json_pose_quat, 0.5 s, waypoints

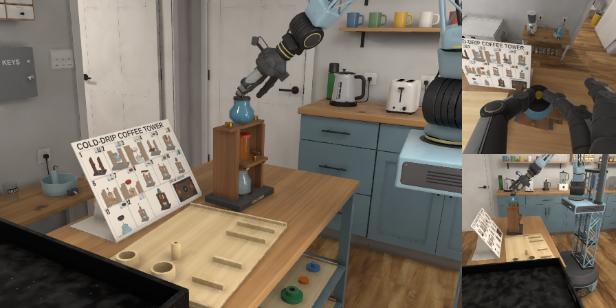R 687 17 1183, 72 -1 -69, 0 -100 1, 12, tips 0 -19 176, 30 95 176, 0 16 178, -30 94 176. Camera 105 1268 1358, 43 -86 -28, -89 -45 1
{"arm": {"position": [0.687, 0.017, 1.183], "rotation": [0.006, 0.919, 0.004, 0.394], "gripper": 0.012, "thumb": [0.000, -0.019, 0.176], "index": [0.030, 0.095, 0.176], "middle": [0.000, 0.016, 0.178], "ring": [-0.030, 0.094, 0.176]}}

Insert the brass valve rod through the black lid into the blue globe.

{"arm": {"position": [0.688, 0.017, 1.205], "rotation": [0.008, 0.918, 0.003, 0.395], "gripper": 0.024, "thumb": [0.000, -0.027, 0.176], "index": [0.030, 0.105, 0.171], "middle": [0.000, 0.024, 0.178], "ring": [-0.030, 0.104, 0.171]}}
